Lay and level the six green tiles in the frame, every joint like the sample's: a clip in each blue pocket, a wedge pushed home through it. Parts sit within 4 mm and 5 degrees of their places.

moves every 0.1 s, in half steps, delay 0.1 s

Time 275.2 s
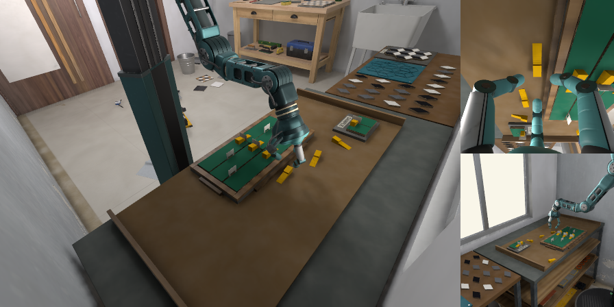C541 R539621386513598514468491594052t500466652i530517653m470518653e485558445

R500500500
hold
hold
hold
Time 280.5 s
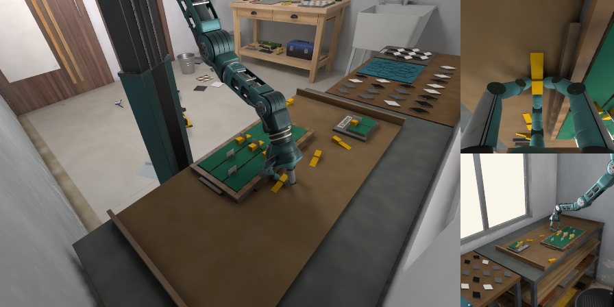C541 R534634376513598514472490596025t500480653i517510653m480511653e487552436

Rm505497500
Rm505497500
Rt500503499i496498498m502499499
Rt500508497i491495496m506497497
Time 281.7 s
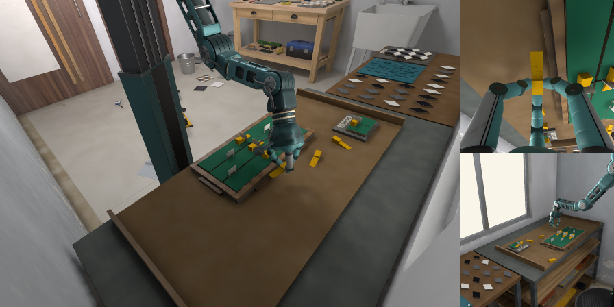C541 R536621380513599509502491600017t500483652i516509653m487508652e486556442

R540486589501568506500i485490492
R543498592501568506500
R543502594498568504500
R543502594498568504500
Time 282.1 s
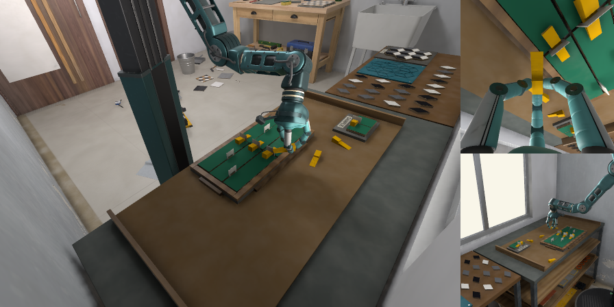C541 R543618395512599503543492590017t500483653i516509653m487508652e492558451

R541502595498568502500
R541502593500568500500
R540502587500562498500i485490492
R535502579500556498500i485490492
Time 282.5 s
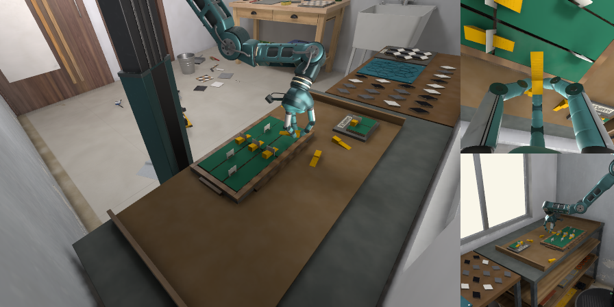C541 R551619414510599495580494560017t500483653i515509653m487508652e500555458

R528500564500546498500i485490492
R518500547500534498500i485490492
R510500523500518498500i486490492
Ri486490492
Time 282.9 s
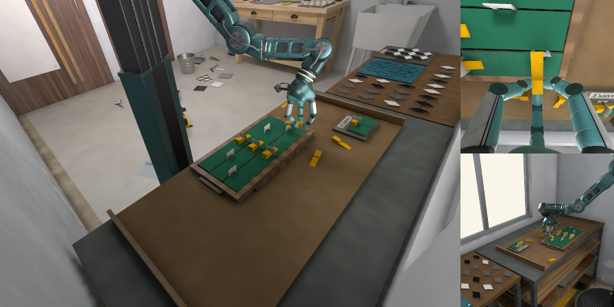C541 R557619429509599490596494529017t500483653i515509653m487508652e507552462

R500500500i486490492
Ri486490492
Ri486489492
Ri486489492
Ri486489492
Ri486489492
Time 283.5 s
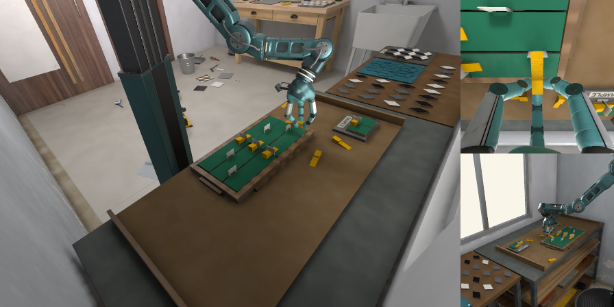C541 R557619429510599491596493528017t500483653i515509653m487508652e507552462

Ri486489492
Ri486489492
R502500498i486489491
R511502489500502500500i486489491
R520506480498504498500i486489491
R522516480i486489492
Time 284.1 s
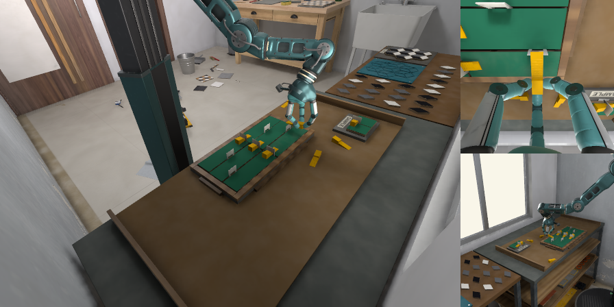C541 R559619427510599490596493527017t500483653i515509653m487508652e508551461

R517528484i486489492
R507534493i486489492
R500532500i486489492
R498520502i486489492
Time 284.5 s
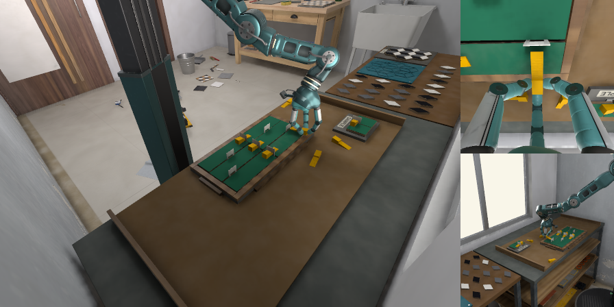C541 R561624425510599490596493526017t500483653i515509653m487508652e514544458

Ri486489492
Rt501512494i486489492
Rt501512494i486488491
R498500500t501512494i486488491
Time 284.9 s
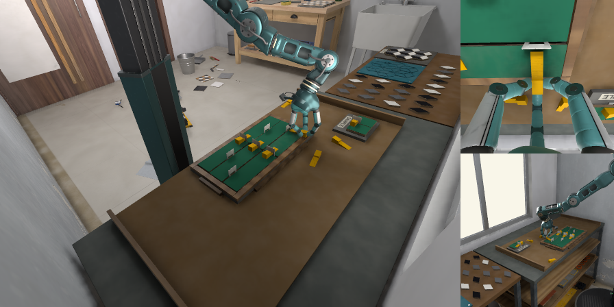C541 R561627425510599489596493526017t500483653i515509653m487508652e516542458

R496500502i487489492
R493502507i487488492
R491502509t501512495i487488492
R491502509t501512495i487488492
